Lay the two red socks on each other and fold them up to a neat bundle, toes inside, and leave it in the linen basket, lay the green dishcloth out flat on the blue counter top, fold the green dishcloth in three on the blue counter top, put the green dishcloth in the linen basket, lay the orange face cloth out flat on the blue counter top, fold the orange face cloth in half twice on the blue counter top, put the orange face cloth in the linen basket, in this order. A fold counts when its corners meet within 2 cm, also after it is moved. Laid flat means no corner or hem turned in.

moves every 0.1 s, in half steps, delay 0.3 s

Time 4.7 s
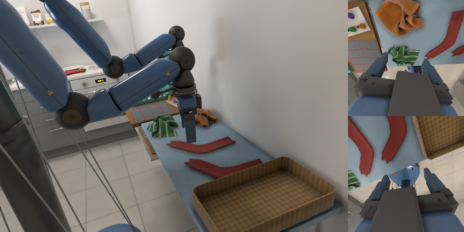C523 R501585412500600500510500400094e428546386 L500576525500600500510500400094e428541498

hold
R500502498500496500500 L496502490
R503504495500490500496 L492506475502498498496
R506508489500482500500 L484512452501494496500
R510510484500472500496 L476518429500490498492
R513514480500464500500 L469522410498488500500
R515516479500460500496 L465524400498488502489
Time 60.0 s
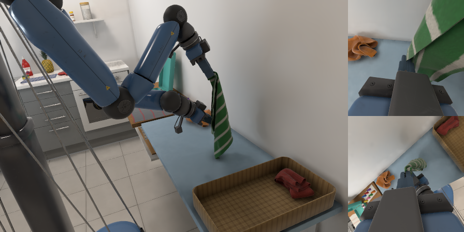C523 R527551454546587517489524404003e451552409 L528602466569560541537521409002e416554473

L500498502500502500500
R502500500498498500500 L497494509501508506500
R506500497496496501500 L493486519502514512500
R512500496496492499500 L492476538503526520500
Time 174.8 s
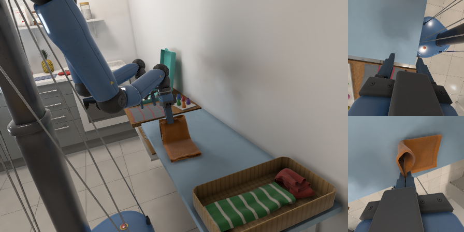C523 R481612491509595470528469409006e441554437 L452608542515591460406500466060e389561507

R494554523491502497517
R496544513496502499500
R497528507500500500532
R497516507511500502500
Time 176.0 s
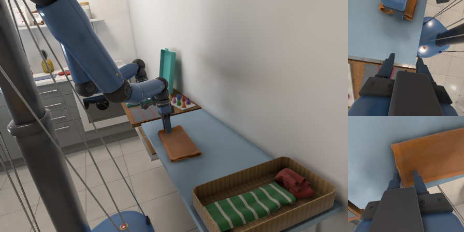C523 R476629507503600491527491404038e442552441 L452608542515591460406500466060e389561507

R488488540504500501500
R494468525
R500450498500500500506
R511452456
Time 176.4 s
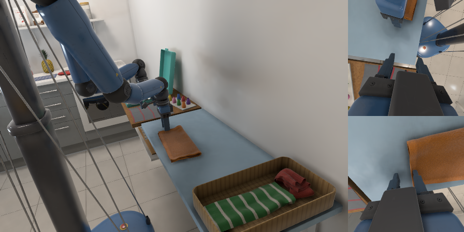C523 R473628516500600500527500404038e442550445 L452608542515591460406500466060e389561507

R523464415500500500512
R529472392
R531476383500500500512
R533478383
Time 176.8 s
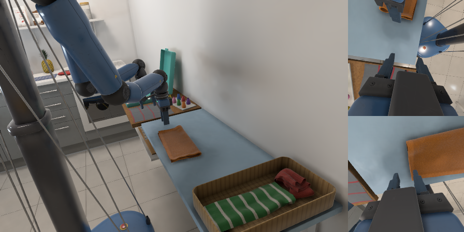C523 R476619508500600500528500404045e440555436 L452608542515591460406500466060e389561507

R532480387498500500503
R525484407
R517488432
R508494462
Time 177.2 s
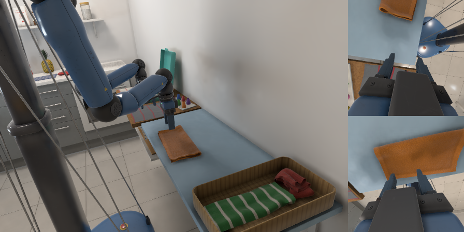C523 R483613483500600501528501404060e435560419 L452608542515591460406500466060e389561507

hold
hold
hold
hold
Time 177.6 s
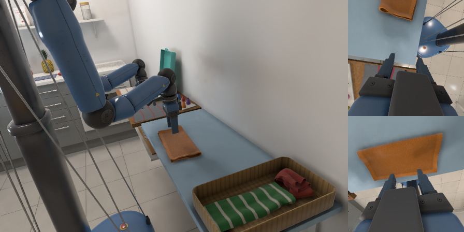C523 R485612474500600500527500404060e433561414 L452608542515591460406500466060e389561507

R509514482502500502496
R518528461504500501490
R523538445506500501500
R526544437508500501484
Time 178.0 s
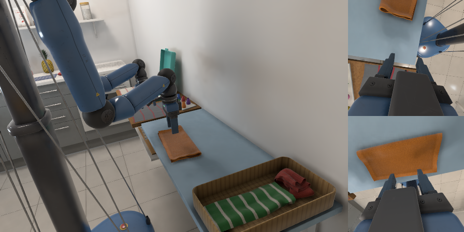C523 R486613473500600501528501404060e432561413 L452608542515591460406500466060e389561507

R527550433509500503500
R528550435509502503493
R524546449506502501500
R516542463504500499500
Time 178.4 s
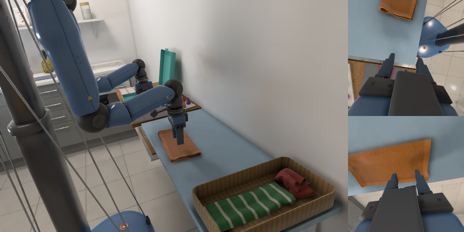C523 R492623459498600506528507404044e429561408 L452608542515591460406500466060e389561507

R509532480
R501522494500500500486
R500518498
R497516505500500500490
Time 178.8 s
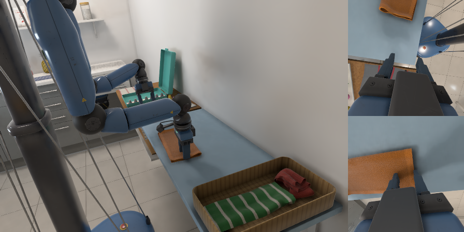C523 R496631451497599511527511404040e428561407 L452608542515591460406500466060e389561507

R495516509500500500490
R494516513500500502490
R493516517500500502491
R493516519500500502495
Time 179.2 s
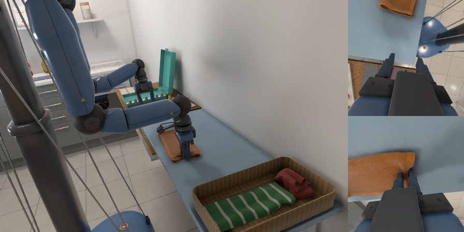C523 R496632451498600510527510404019e428561407 L452608542515591461406501466060e389561507

R492514515
R493512509
hold
R497512505
